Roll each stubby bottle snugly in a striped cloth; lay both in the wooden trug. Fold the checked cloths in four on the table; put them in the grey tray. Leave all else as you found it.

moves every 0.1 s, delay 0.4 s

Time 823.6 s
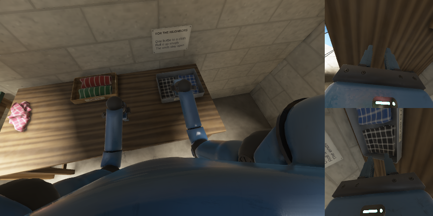C562 R526683385488580559516560421032e552654275 L447694335497599517481483597036e451655248

R466489487494498499500 L489479527501512500500
R466490487494499500500 L489479527501511500500
R467490487494499500500 L489479527501511500500
R467489486494498500500 L489478527502511499500
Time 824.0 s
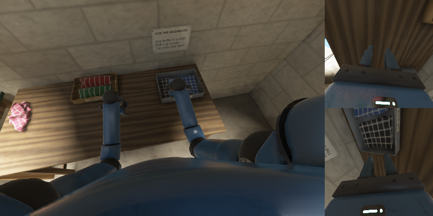C562 R517680381487583554517555418032e549653277 L444688342499598518492482598036e450654255

R467489486494498500500 L489478526502511500500
R467490486494498500500 L489479526501511500500
R467490487494498500500 L489479526501511500500
R467489487494498500500 L489479527502511500497
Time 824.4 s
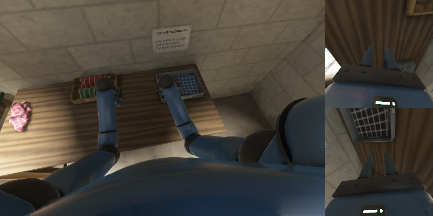C562 R502675375487588546519547414032e543651281 L439678354502598519509481598033e447649269

R467489486494498500500 L489479527502511500500
R468489486494499500500 L489479526502511500500
R471490488494499500500 L490481523501510500500
R475492490495499500500 L492484520501508500500
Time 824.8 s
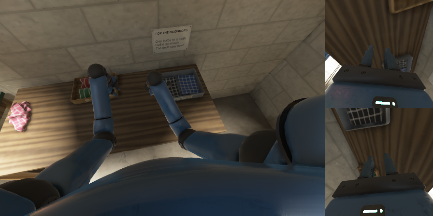C562 R487671369487592537522540411032e536648286 L434669366506598520526479594033e443642281

R483494493497499500500 L495488514501506500500
R490496495498499500500 L497492508501503500500
R496498497
hold
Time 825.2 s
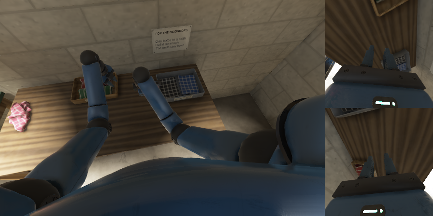C562 R473666363486595529524531408032e527643290 L429660378510597521541477588030e439632293

hold
hold
hold
hold
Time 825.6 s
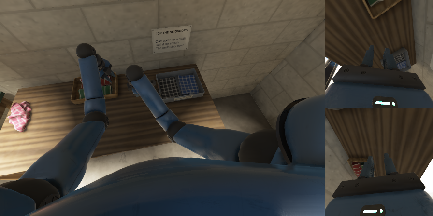C562 R468664361486596525525528407032e524641291 L428657382511597521546476585030e437628297

B500501500
L500499500500501500500 B500504500
B499508500
B499513500
B500517500
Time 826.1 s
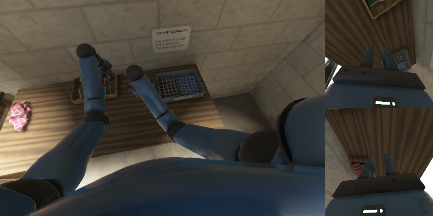C562 R468664361486596525525528407032e524641291 L428657382511597521546476585030e437628297

B500521500
B500525500
B500529500
B500533500
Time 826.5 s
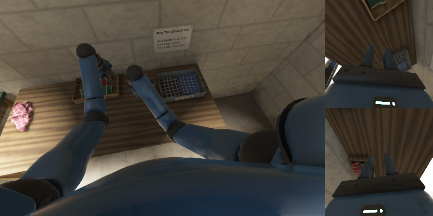C562 R467664361486596525525528407032e524641292 L427656382511597521547476585030e437628297

B500536499
L499500499 B500539499
B499542500
B499546500
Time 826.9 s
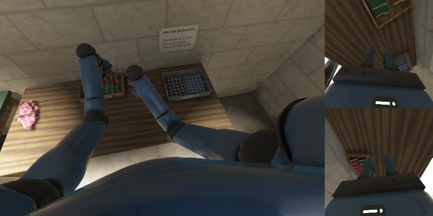C562 R468664361486596525525528407032e525641292 L427657382511597521547476585030e438628297

B500549500
B500551500
B499553500
B499555499
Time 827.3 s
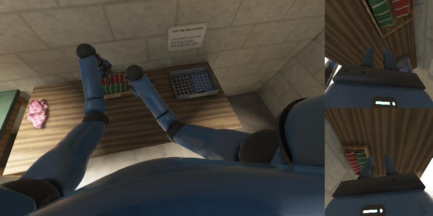C562 R468664361486596525525528407032e526641292 L427657382511597521547476585030e439628297

B500557499
B500559500
B500560500
B499561499
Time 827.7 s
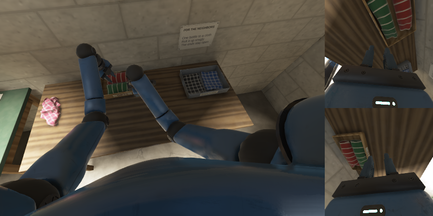C562 R468664361486596525525528407032e527641292 L428657382511597521547476585030e440628297

B499562499
B499562500
B500562500
B500562500
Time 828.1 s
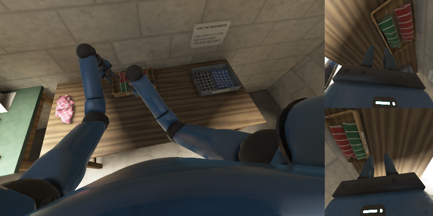C562 R468664361486596525525528407032e527641292 L428657382511597521547476585030e440628297

B500562500
B499560500
B499559499
B500558499
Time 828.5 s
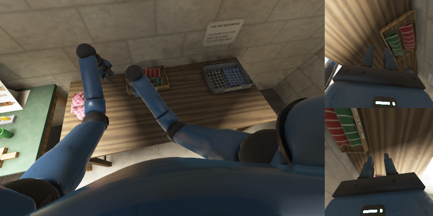C562 R468664361486596525525528407032e527641292 L428657382511597521547476585030e440628298

B500557500
B499555500
B499553499
B500550499
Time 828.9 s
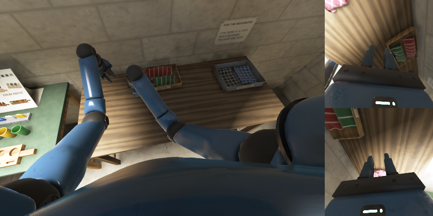C562 R468664361486596525525528407032e527641292 L428657382512597521547476585030e441628297

B500547500
B500544500
B500541500
B500538500
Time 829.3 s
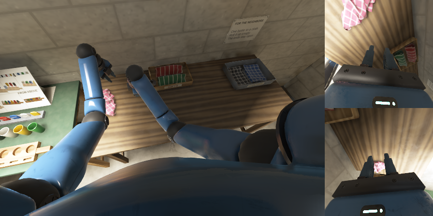C562 R468664361486596525525528407032e527641292 L428657382512597521547476585030e440628297

B499535500
B499531500
B500527500
B500523500
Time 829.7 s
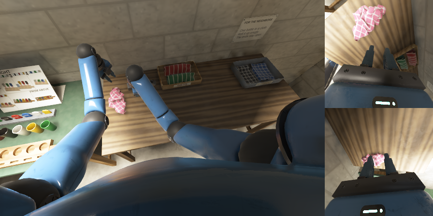C562 R468664361486596525525528407032e526641292 L428657382512597521547476585030e440628297

B500519500
B500515500
B500511500
B500507500
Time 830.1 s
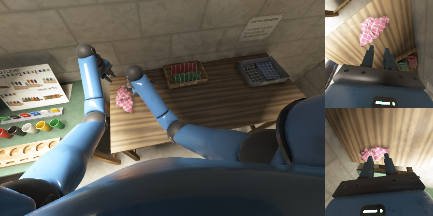C562 R468664361486596525525528407032e526641292 L428657382512597521547476585030e439628297

hold
hold
hold
R501501500 L501501500
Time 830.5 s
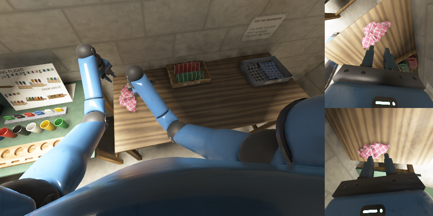C562 R468664361486596525525528407032e525641292 L428657382512597521547476585030e438628297

R500506500e500507500 L500506500e500507500
R499513499e500514500 L499514499e500514500
R499520500e500519500 L499520500e500519500
R500524500e501521499 L500524500e500521499
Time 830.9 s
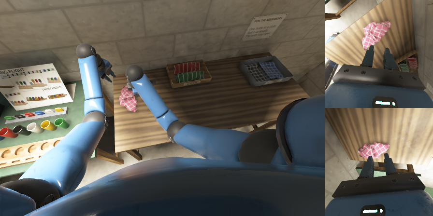C562 R468664361486596525525528407032e523641291 L428657382511597521547476585030e437628297

R501524500e501521499 L500523500e500521499
R501520500e500520500 L501520500e500520500
R500520500e500520500 L501520500e500520500
R500520499e500520500 L500520499e500520500
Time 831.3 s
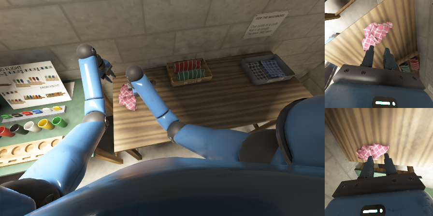C562 R468665361486596525525528407032e524640292 L428658382511597521547476585030e437627297

R500519499e500520500 L499519499e500520500
R500519500e500520500 L500519500e500520500
R500520500e500520500 L500519500e500520500
R500519500e500520500 L500518500e500519500
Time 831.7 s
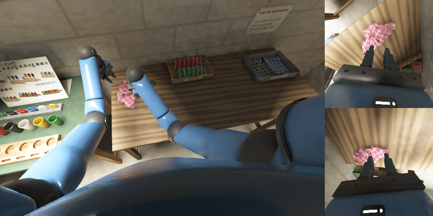C562 R468666361486596525525528407032e524641291 L428659382511597521547476585030e437628296

R500519499e500520500 L500518500e500520500
R500516499e499519501 L500517500e500519501
R500511500e498517502 L500511500e500517502
L500504500
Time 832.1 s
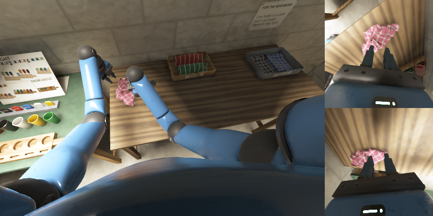C562 R468666361486596525525528407032e524641291 L428659382511597521547476585030e437628296

R500500500
hold
hold
hold
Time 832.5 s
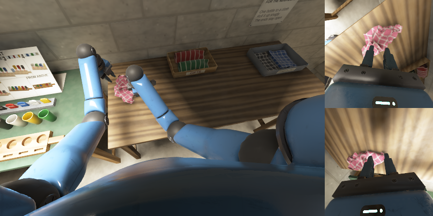C562 R468664361486596525525528407032e524641291 L428656382511597521547476585030e437628297

R500501500500498500500 L500501499500499500500
R500502501501496501500 L501501499500498500500
R500503502502492502500 L501502500500496500500
R500504502502488502500 L501503500499494499500
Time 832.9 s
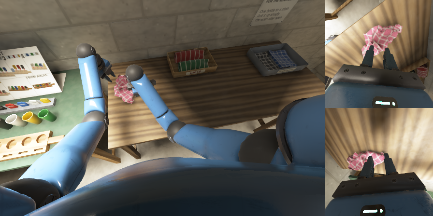C562 R468664361486596525525528407032e524641292 L428656382511597521547476585030e437628297

R500506502502486503500 L502503499499493499500
R499507503503484503497 L502503499499492499500
R499507503503483503500 L502504499499492499500
R500507503503483504500 L501505499499492500500
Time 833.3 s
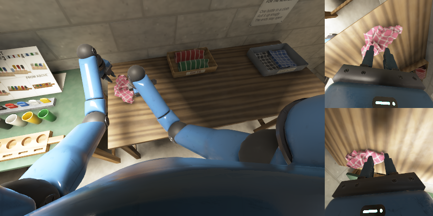C562 R468665362482595526533530411032e525642291 L428657382511597521543476587030e437629296

R500507503503483504500 L501505499499492500500
R499506503503483503500 L502504499499492499500
R499506502503483503500 L502504499499492499500
R500507502503483504500 L501504499499492499500
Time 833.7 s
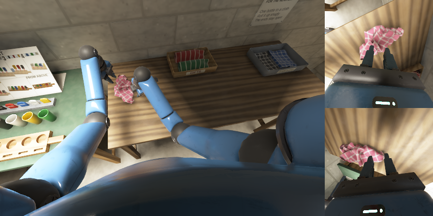C562 R467668363471593523552536423032e528644290 L428659382510597521531477592030e438629296

R500507502503483504500 L501504499499492499500
R500507502503483503500 L501504500499492500500
R500506502503483503500 L501504500499491500500
R500506502503483504500 L501504499499491499500
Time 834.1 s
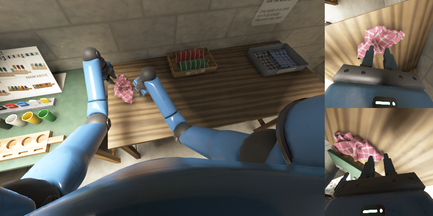C562 R467671364461590519569542441029e532645291 L429661381508598521519478596030e439630295

R500506502503483504500 L502504499500492499500
R500506502503483503500 L502504499500492499500
R500506501504483503500 L502504499499492499500
R500507501504483503500 L502504499499492500500
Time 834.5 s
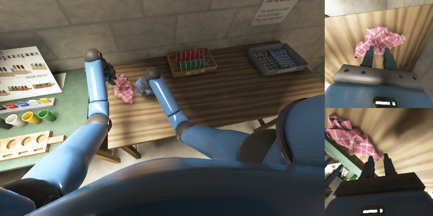C562 R467674365452587511579548463029e534645292 L430663381506598520506480598030e440631295

R501507502503483503500 L501504499499492500500
R501506502502483504500 L501504499499492499500
R501505501502485503500 L501503499499493499500
R501505501503487502500 L501502499499494499500
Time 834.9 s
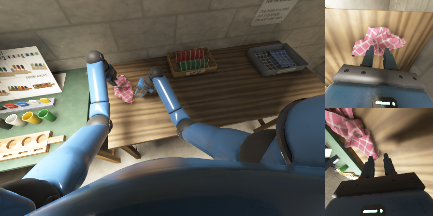C562 R467677366446584502583554487029e535644295 L430665381505598520493481598030e440631294

R500503501502491502500 L501502499499496500500
R500502500501495501500 L501501500500497500500
L500500500
R500500500500499500500
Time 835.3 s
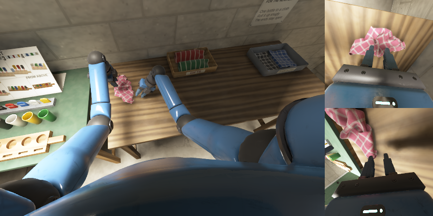C562 R467680367443582491581558510029e535641300 L431667381504598519482482597030e441632294

hold
hold
hold
hold
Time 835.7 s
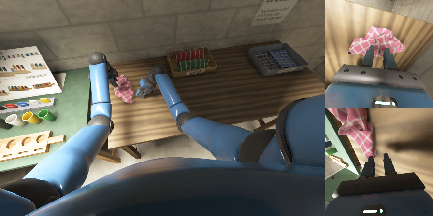C562 R467681367442581488579559516029e535640301 L431667381503598519478482596030e441632294

hold
L500499500
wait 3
L500504500
L501509500
L502514499499500500500
L502517500
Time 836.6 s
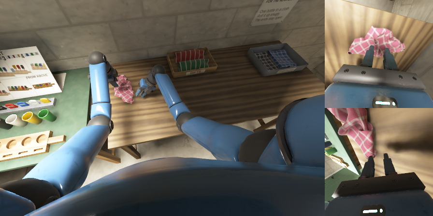C562 R467681367442581488579559517029e535639302 L431667381503598519478482596030e441632294

L502518500
L502518500
L502517500499500500500
L502514499499500500494
